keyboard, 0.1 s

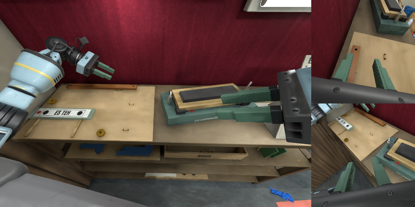R 139 170 152, -69 58 43, 53 1 85, 36. L -215 306 476, 84 54 0, -2 2 -100, 42. Base. Camera 427, 0 73 68, 100 0 0

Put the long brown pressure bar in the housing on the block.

L> a7 f3 w2
